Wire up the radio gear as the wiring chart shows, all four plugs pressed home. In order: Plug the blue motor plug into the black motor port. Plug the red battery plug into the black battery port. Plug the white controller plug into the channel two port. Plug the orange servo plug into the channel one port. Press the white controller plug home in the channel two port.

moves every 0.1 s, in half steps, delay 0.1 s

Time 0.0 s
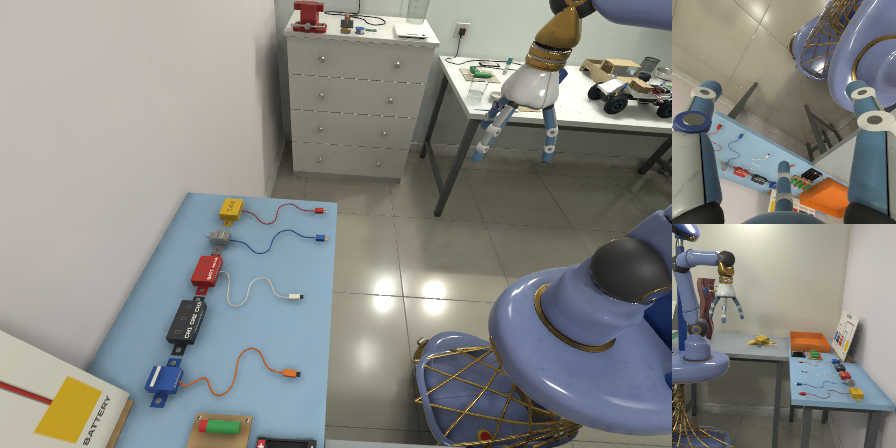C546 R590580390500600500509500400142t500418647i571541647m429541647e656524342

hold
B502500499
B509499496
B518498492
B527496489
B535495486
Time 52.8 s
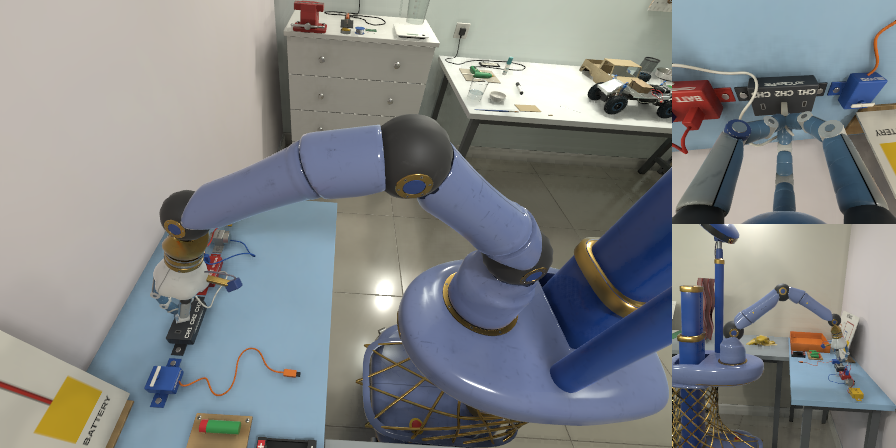C546 R432644328470595491450476417000t500495644i507507645m494504645e525551328

R499512498
R499500498
R499494498
R498492500i495494498
Ri495494498
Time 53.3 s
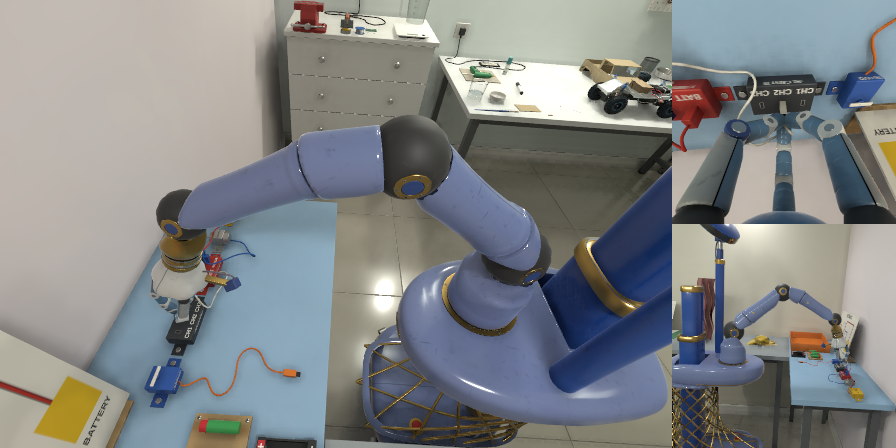C546 R432643328471595491450477417000t500492646i507504646m493504646e525550328

Ri494494497
Ri493495496
Ri493496496
Rt500496500i503502500m497503501
R502498500t500489500i509506500m491506501
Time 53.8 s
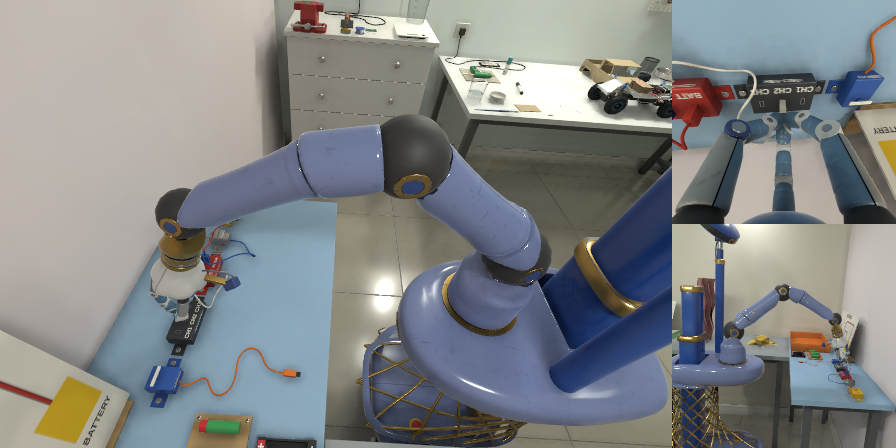C546 R432642328471595491450477417001t500491646i508504647m493504646e525550328

Rt500482500i515509500m484510501
R502496500t500481500i518511499m481512500
R502492500t500483500i516510500m477514499
R506484499t500485500i515509500m474515498
R508474500m476514498
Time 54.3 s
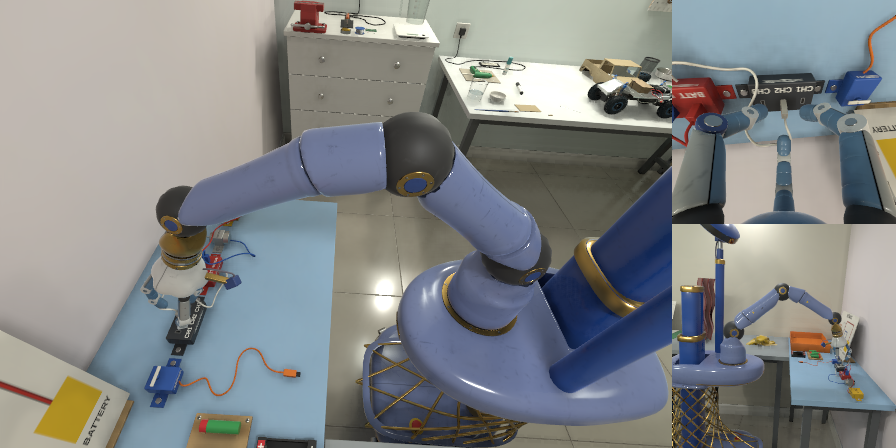C546 R433640328471595491449477417056t500464646i531518646m469517644e526549328

R509456498t500494500m480512499
R511442496500502500500m484511500
R531448489499514498500m503499502
R545460482498528493500m511494502
R557478475496536491500m512493502
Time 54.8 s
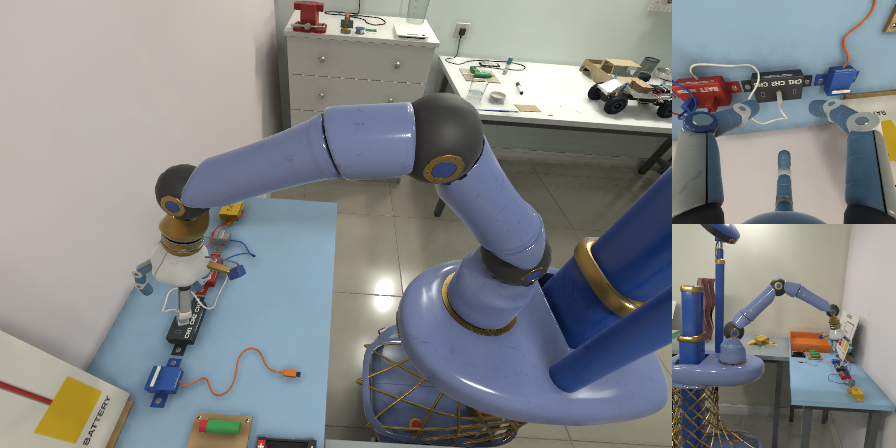C546 R439629326471596493441477422070t500460646i534520646m458525645e534542327

R562494472496536489500m508495501
R565506470496536489500
R565510470498538489500
R565512470498538489500
R563512470496536491500
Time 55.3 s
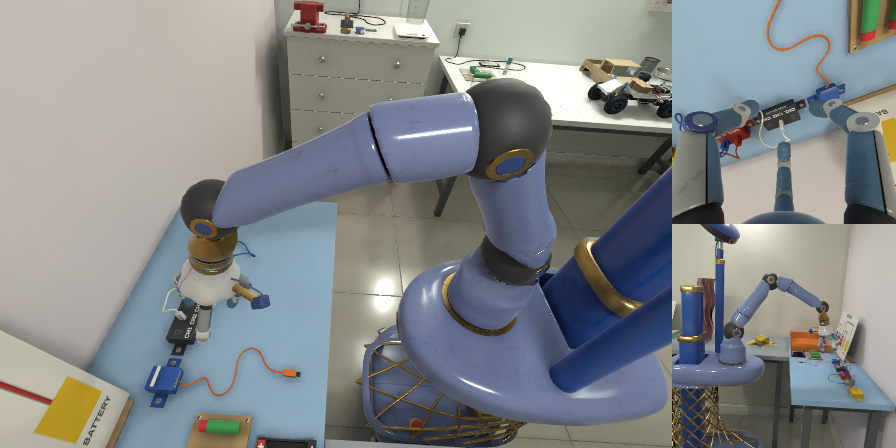C546 R456630318478597499417480447064t500460646i534520646m466520646e544536320

R563512470496536491500e535488475
R563512470496536489500
R563512470496536489500
R562514472496536489500
R562518472496536489500
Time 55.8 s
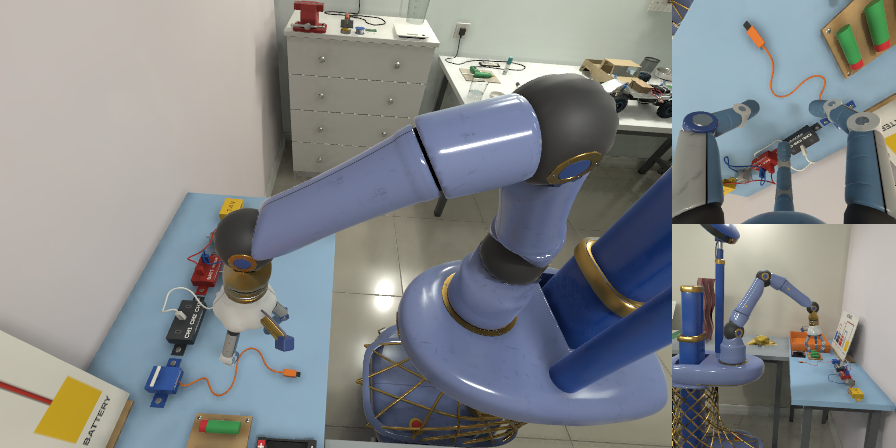C546 R472633311485599501404486478064t500460646i534520646m466520646e553533315

R558524473496536491500
R549536477496536491500
R537548482496534491500
R521550491498526491500
R509542496499516496500
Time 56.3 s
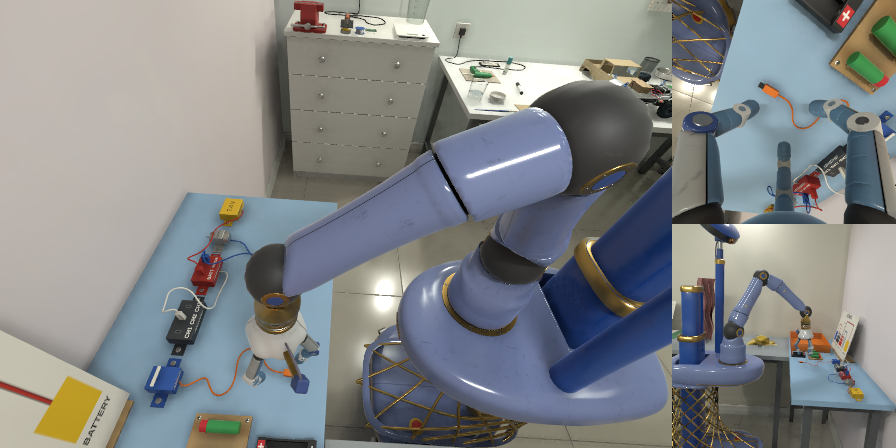C546 R484643305493600501401493508064t500460646i534520646m466520646e555534311

R502526500499508498500
hold
hold
hold
R497518497
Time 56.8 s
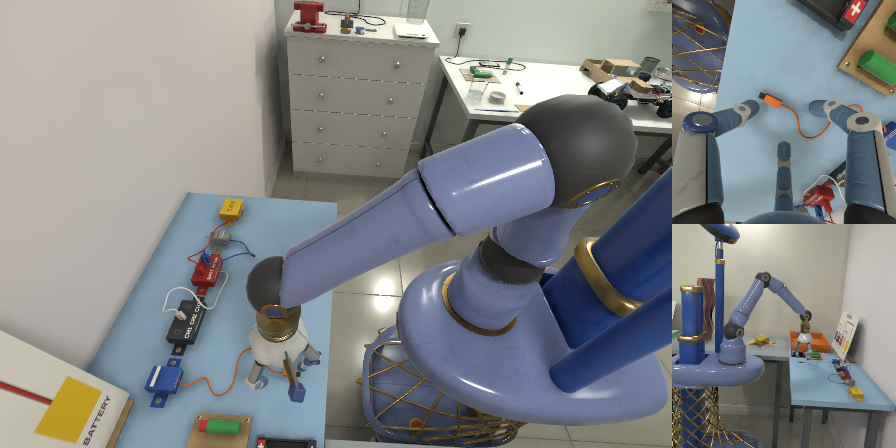C546 R484647305494600501401494512064t500460646i534520646m466520646e553535310

R495534495500498500500
R495534495
R498524500
R500516500
R502510500
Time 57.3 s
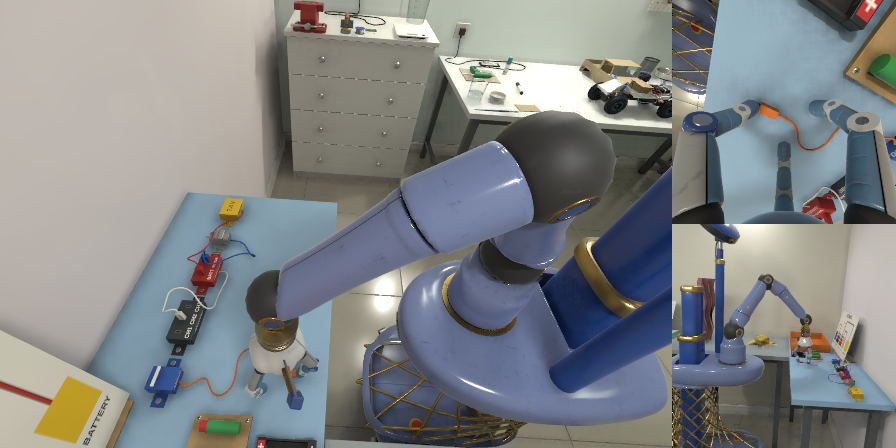C546 R483653304494600501401494511064t500460646i534520646m466520646e549538308

R500506500
hold
hold
Ri492495500m508495500
Ri493495503m507496503
Ri493495503m507496503
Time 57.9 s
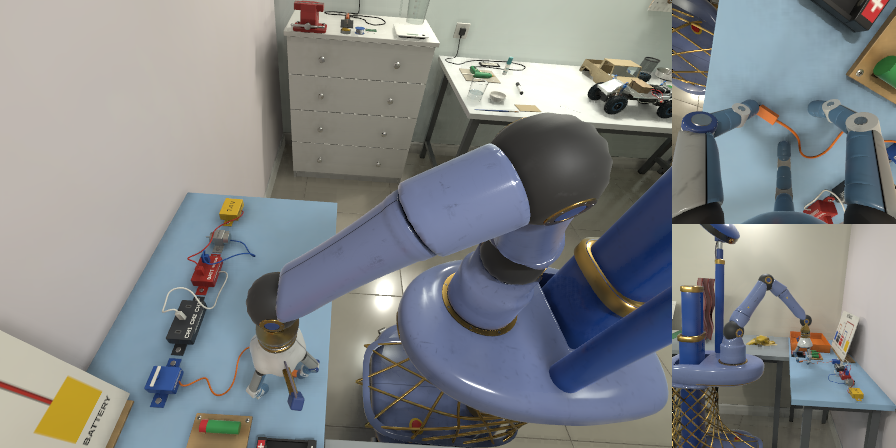C546 R483654304494600501401494511057t500460646i530518647m470517647e549538308

Ri492495502m508496502
Ri490494500m510494500
Ri488493499m510494501
Ri488493497m509494500
Ri487493497m510494500
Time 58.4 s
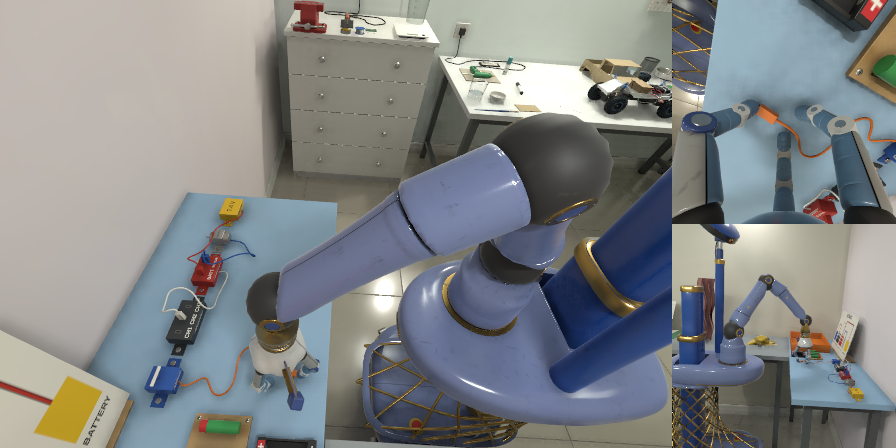C546 R483654304494600501401494511039t500460646i517509648m480512650e549538308

Ri487493496m511493498
Rm507496499
Rm501500501
Rt500499501m496503502
Rm496503503
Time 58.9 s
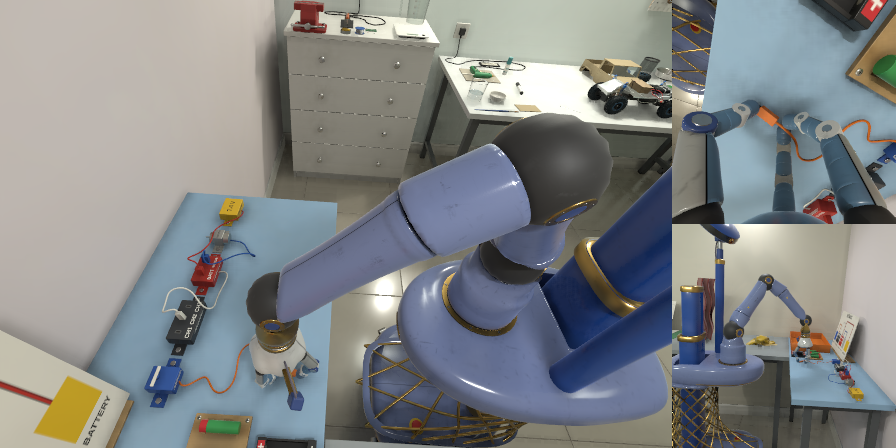C546 R483654304494600501401494511023t500460646i504503645m489506649e549538308

Rt500498501
Rm496503503
Rt501498500m494504503
Rt501498500m493505503
Rt501498501m491506504
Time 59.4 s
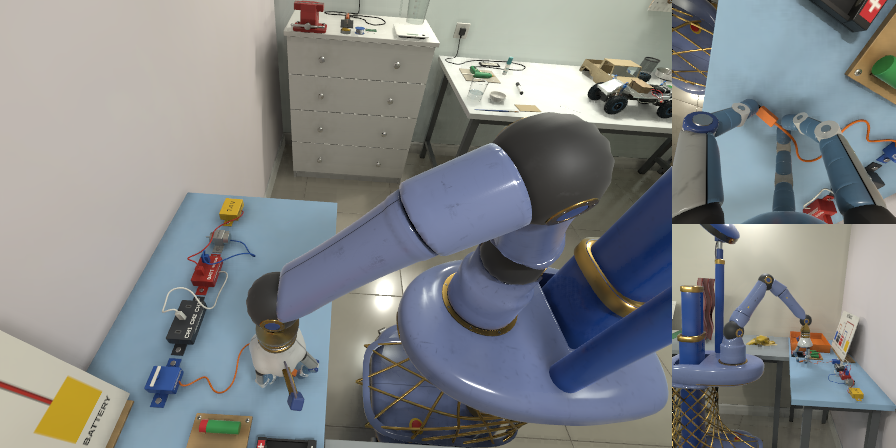C546 R483654304494600501401494511024t500458647i504503644m488506650e549538308

Rt501499500m490507504
Rt500503500m510494496
Rm510494496
hold
R500502500
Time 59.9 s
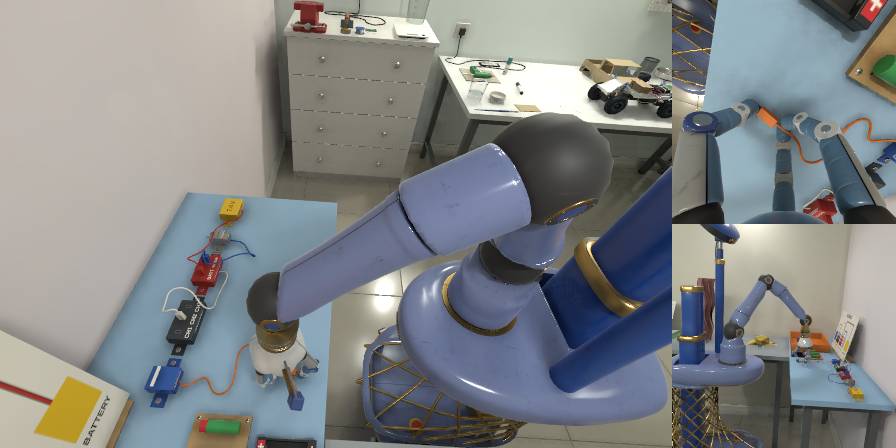C546 R483654304494600501401494511019t500459647i505502645m494503648e549538308

hold
R500500502
hold
hold
hold
R500492500
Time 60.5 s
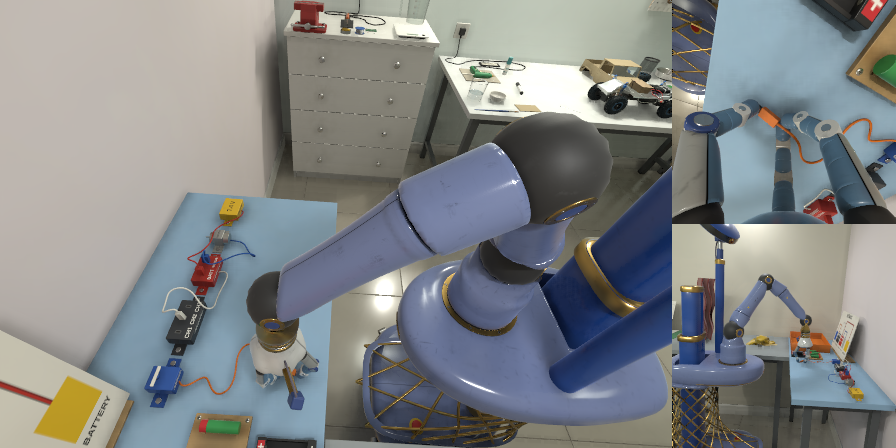C546 R483654304494600501401494511019t500460647i506502645m494502648e549538308

R500484500
R500474500e515492499
R500466500
R500460498
R500464500
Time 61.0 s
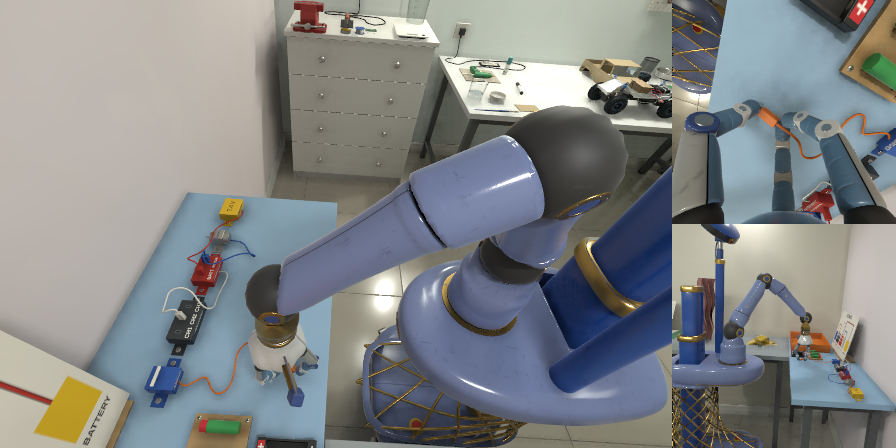C546 R483648304494600501401494511019t500460647i506502645m494502648e552536309

R500478500
R500492500
hold
hold
Rt500511500m506498496
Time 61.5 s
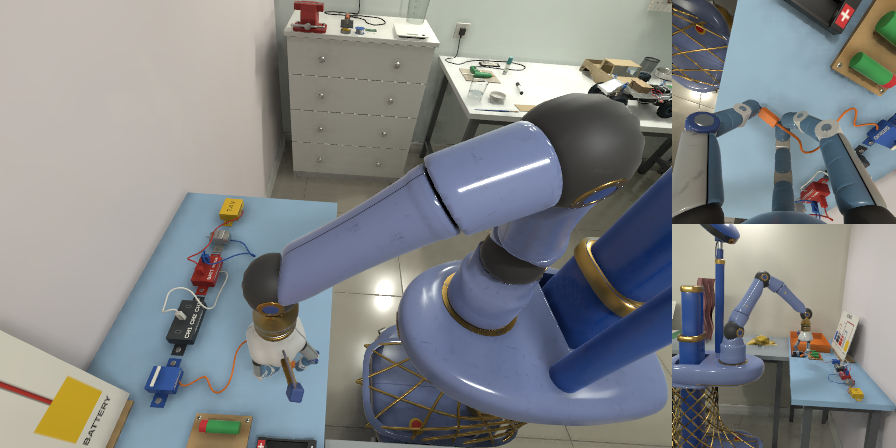C546 R483644304494600501401494511019t500461647i506502645m494502648e554535310

Rt500505502m502501498
Rt500506502m500502499
Rt500506502m501501499
Rm502500498
Rt500509500
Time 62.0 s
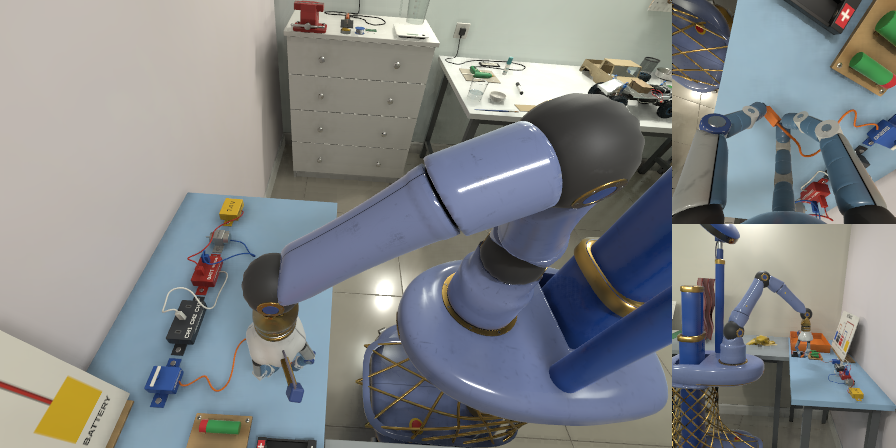C546 R483644304494600501401494511013t500471650i506503645m492503647e554535310

Rt500510499
Rt500511498m504499497
Rt500511498
Rt500511497
Rt500510498
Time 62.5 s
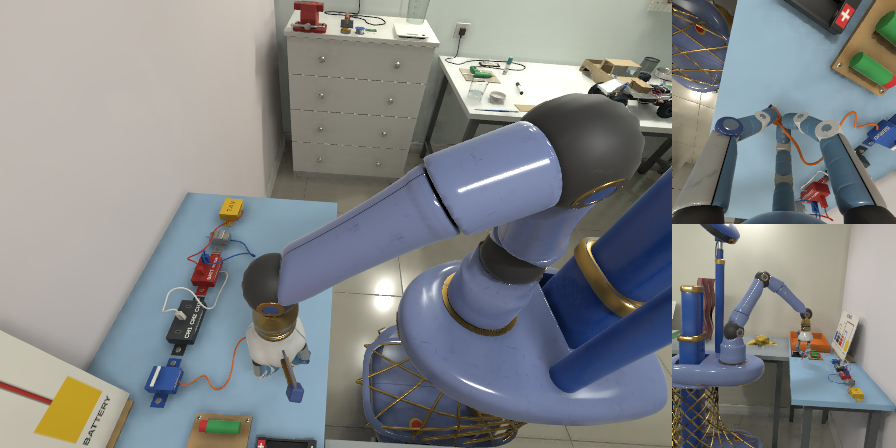C546 R483644304494600501401494511004t500485648i505503645m493504646e554535310

Rt500510497m506497496
Rt500511497i498498499m508494495
Rt500512495m508493494
Rt500514494i497496498m507491494
Rt500516491i495494496m506490494
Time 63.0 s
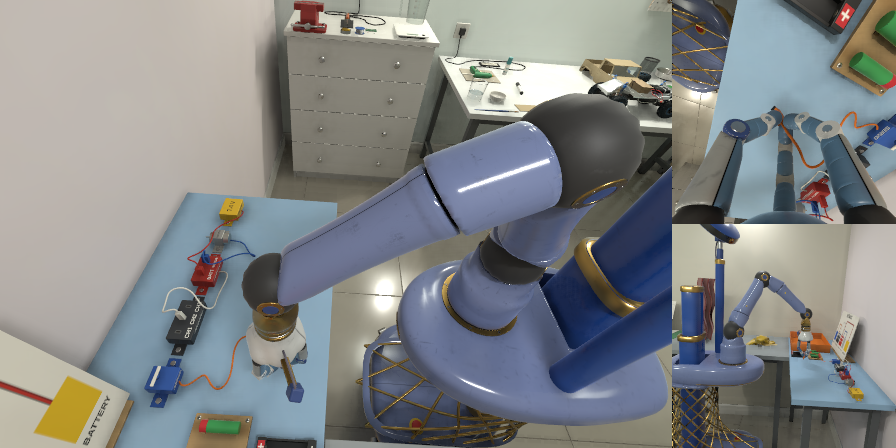C546 R483644304494600501401494511002t500489648i506504646m494506646e554535310

Rt500517490i494492495m505488494
Rt500506496i498498498m503495498
Rt500509494i496496497m506492496
Rt500512493i495495496m506491495
Rt500515492i496496497m506489495
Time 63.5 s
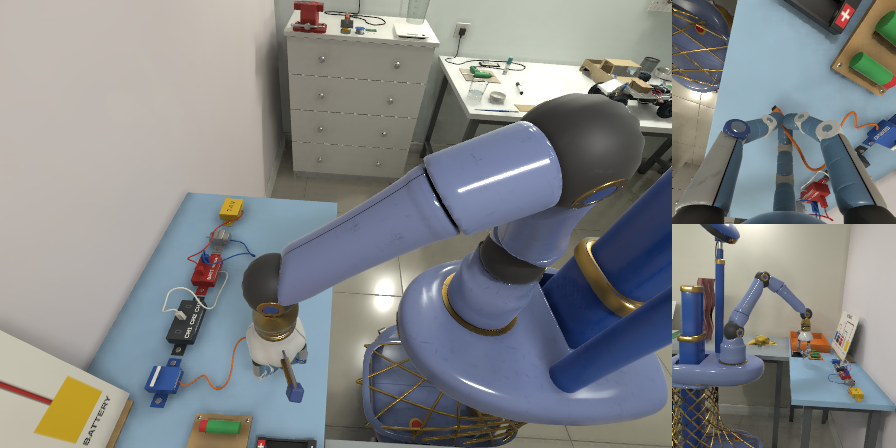C546 R483644304494600501401494511000t500492646i505503645m493506646e554535310

Ri495495497m505488494
Ri494494496
hold
hold
R500514502
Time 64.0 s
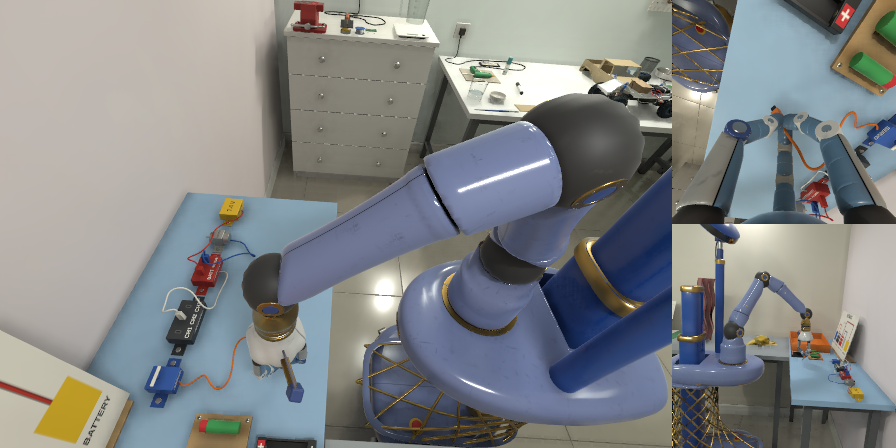C546 R483644304494600501401494511000t500493646i505503645m493505646e554535310

R500530502
R491538502
R483532502
R485522503
Rt500509495i500496499m507489494
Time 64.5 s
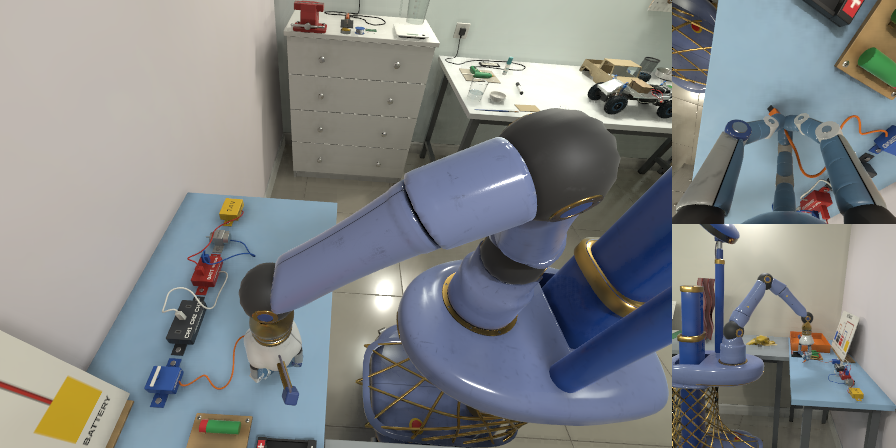C546 R480651305494600501401494511000t500495644i504505644m490508648e549538308

Ri500495499m509489493
Rt500507497i500496500m509490494
Ri499496499m509490494
Rt500497501i505500501m500497499
Rt500485503i510502501m495499498
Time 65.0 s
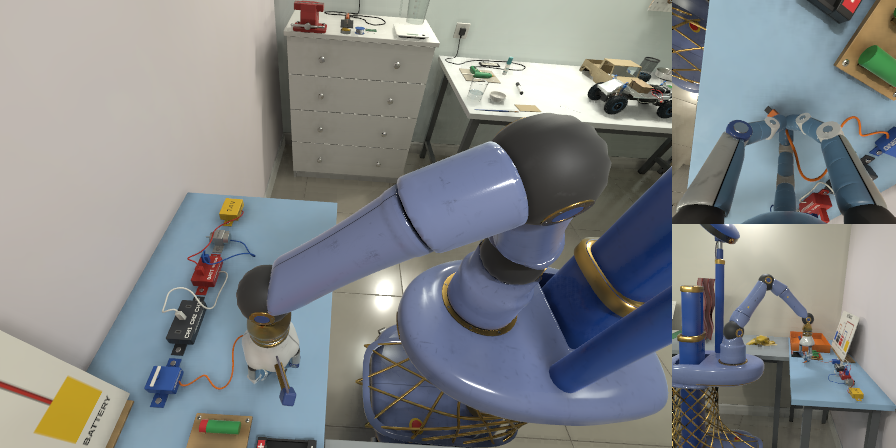C546 R480651305494600501401494511002t500496644i505507646m490509648e548538308

Rt500476502i514504501m489501497
Rt500471501i516507500m484504496
Rt500470498i516509500m479508496
R500498500t500483499i517510500m483510500
Rt500493501m490508502
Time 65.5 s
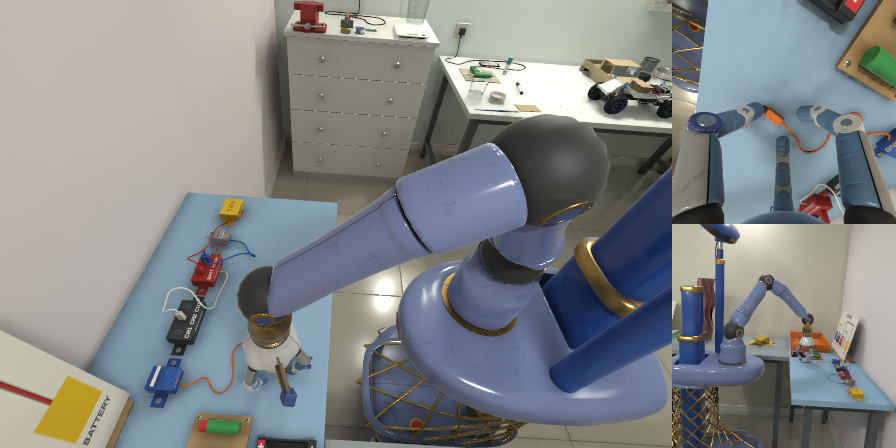C546 R481652305494600501401494511056t500458645i527515646m469516644e548538307

R500496500t500501501i508505500
R500494500
R500490500t500502500
R502482500
R510468500
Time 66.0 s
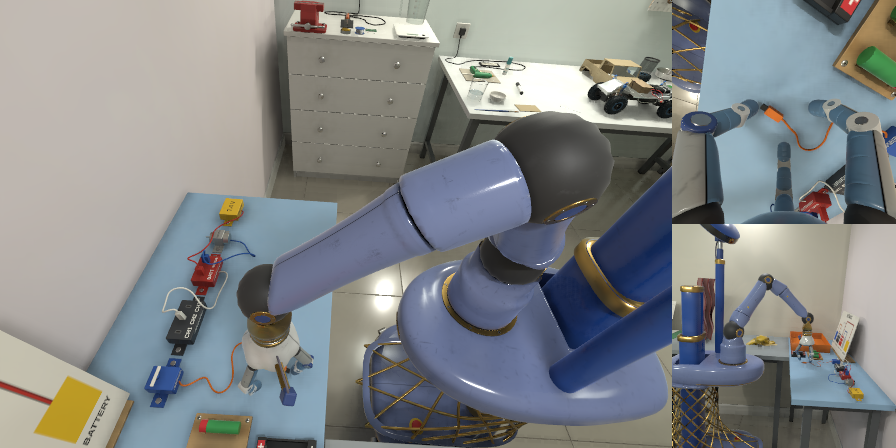C546 R481649305494600501401494511065t500460646i534520646m465521647e549538308

R521456499
R519464498
hold
hold
hold
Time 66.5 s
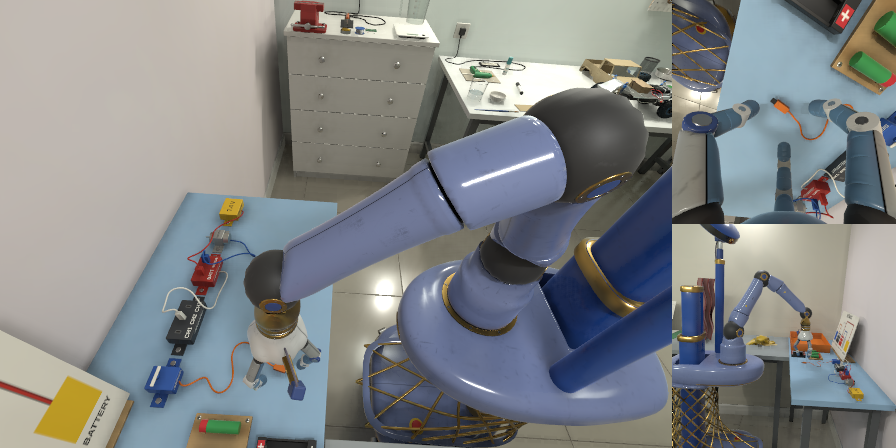C546 R483643305494600501401494511064t500460646i534520646m465521647e554534310

R490516506500510500500
R479532511500520500500
R472540512500524500500
R474538512500520502500
R486530509501512502500
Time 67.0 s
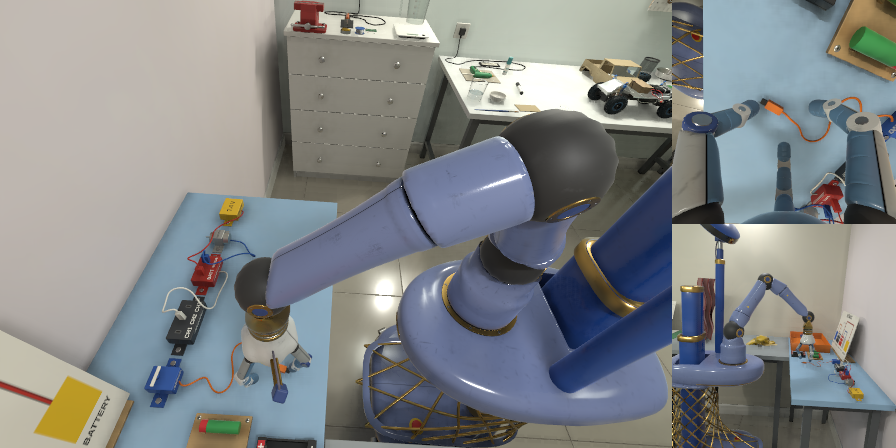C546 R479650307494600502403494525064t500460646i534520646m465521647e548539307

R495522503
R500514500500502500500
R500510500
R500506500
Rt500500501
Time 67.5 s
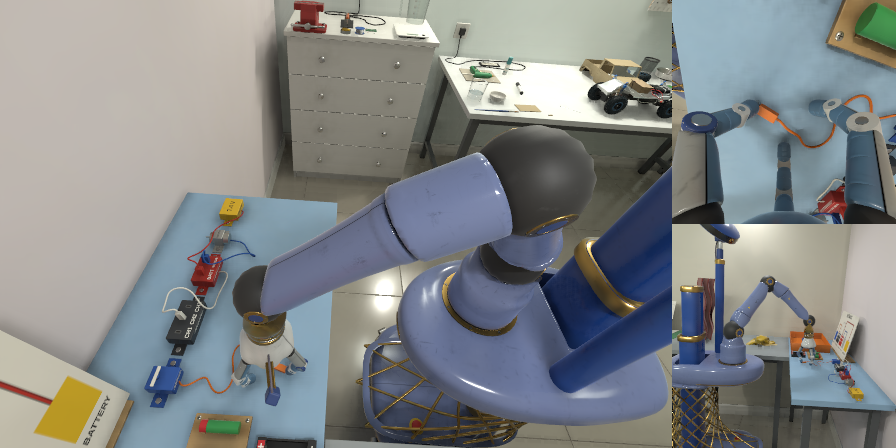C546 R478654307494600502404494528065t500460646i534520646m465521647e546541306

hold
Rt500501501
Ri494496500m507496500
Ri496497502m504497502
Ri496497502m504497502
Ri496498501m504497501
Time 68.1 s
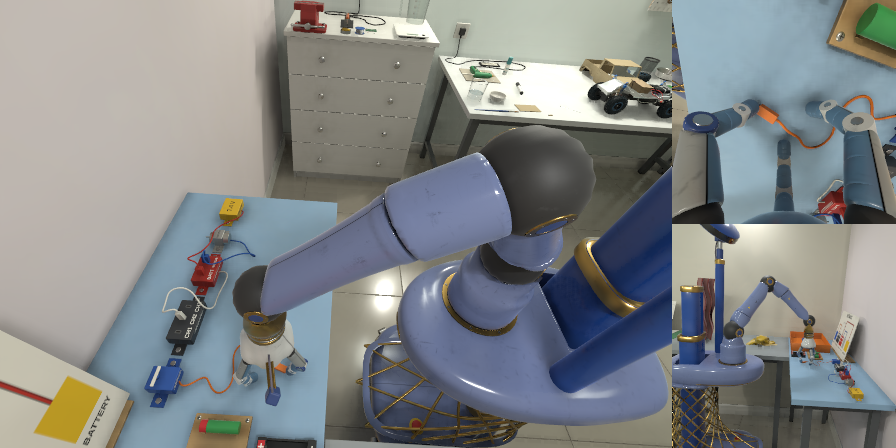C546 R478654307494600502404494528059t500460647i531518648m469518648e546541306

Ri496498501m504498501
Ri496498501m504498501
Ri496498501m505498501
Ri495497500m506497500
Ri494497500m506496500
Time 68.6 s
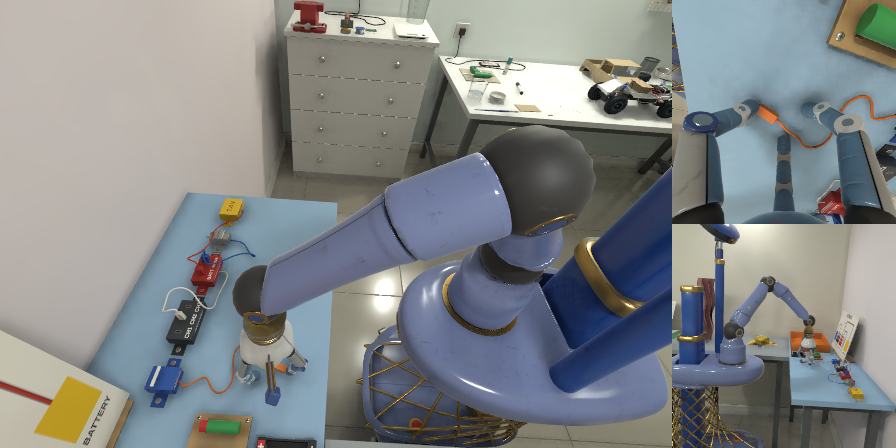C546 R478654307494600502404494528050t500460647i525515649m475515649e546541306

Ri494496499m507496499
Ri494496499m507496499
Ri493496499m507496499
Ri493496499m507496498
Ri493496499m507496498
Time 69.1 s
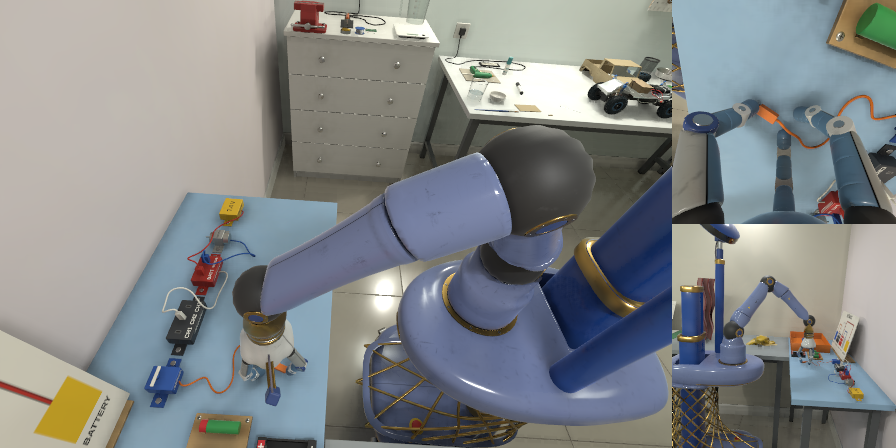C546 R478654307494600502404494528035t500460647i516509648m485509648e546541306

Ri493496498m507496498
Ri493496498m507496498
Ri492496497m507496498
Rm506497498
Ri496498498
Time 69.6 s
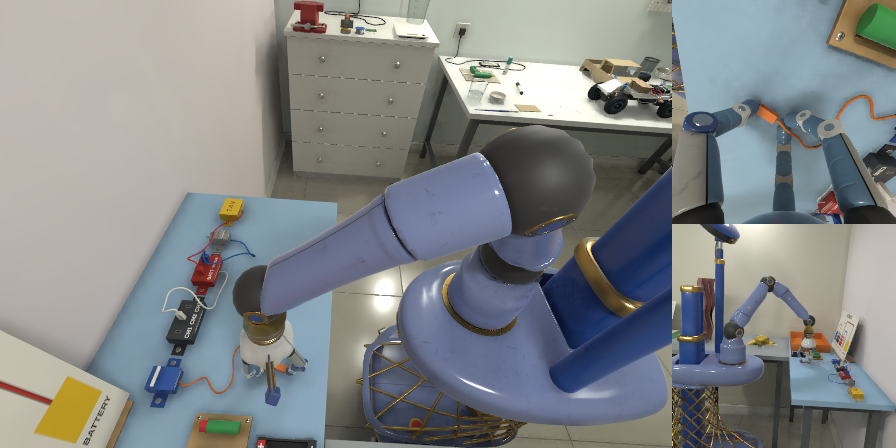C546 R478654307494600502404494528021t500460647i507504645m494503645e546541306

R500496500
R500488500
R500476500m502499499
R500466500
R500462500e518488502
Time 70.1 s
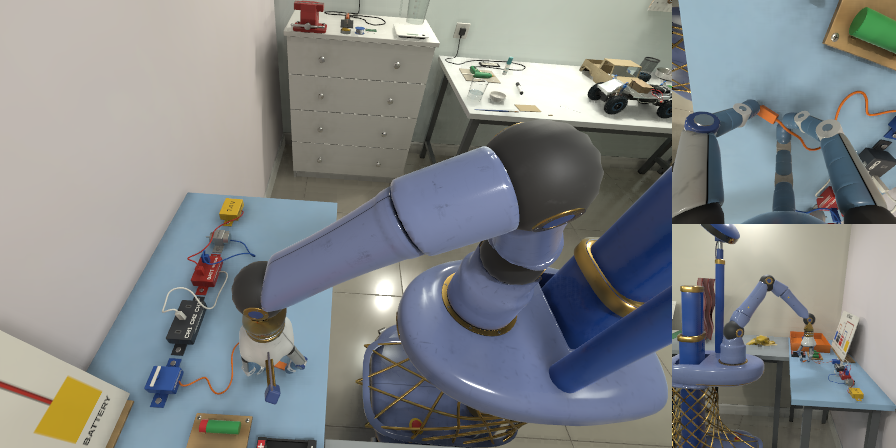C546 R478648308494600502404493528019t500460647i506503645m494503645e548539307

R500462500e518490500
R500476500
R500490500
hold
hold
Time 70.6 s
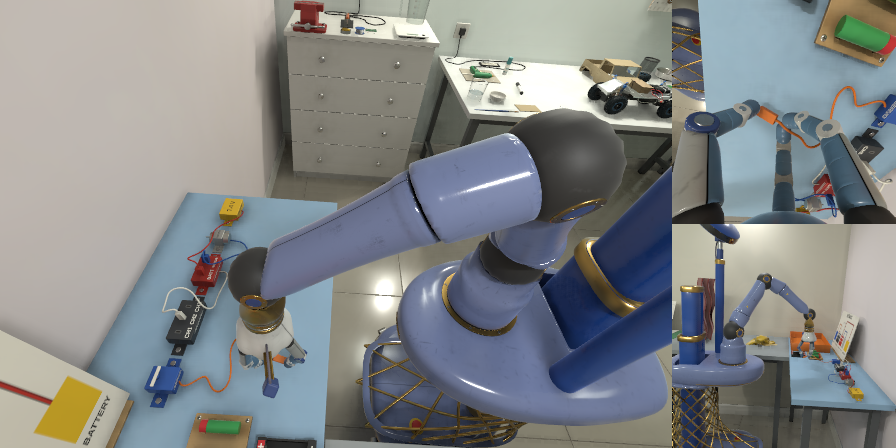C546 R478644307494600502404493528019t500460647i506503645m494503645e551537307

Rt500508499
Rt500505503
Rt500505502
Rt500505502
Rt500508501
